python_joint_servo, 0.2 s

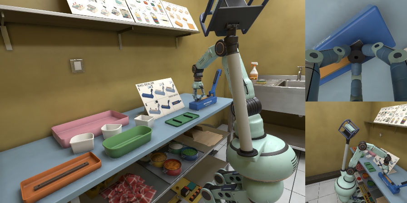R joints 26 6 104 6 60 -50, 386 -181 91, 0 0 -100, 93 37 0, 21, tips 0 -18 146, 17 9 145, -16 10 145. Torso joints 146. Base. Camera -315 979 435, 71 -65 -25, -69 -72 -7
arm.servo_j([0.456, 0.100, 1.808, 0.107, 1.053, -0.878])
arm.gripper.move(0.021)
arm.move_thumb(0.000, -0.018, 0.146)
arm.move_index(0.017, 0.009, 0.145)
arm.move_middle(-0.016, 0.010, 0.145)
torso.move(0.146)
base.move(0.000, 0.000, 0.000)

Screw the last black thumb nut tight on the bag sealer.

arm.servo_j([0.457, 0.100, 1.807, 0.108, 1.057, -0.397])
arm.gripper.move(0.007)
arm.move_thumb(0.000, -0.008, 0.141)
arm.move_index(0.005, 0.003, 0.140)
arm.move_middle(-0.005, 0.003, 0.139)
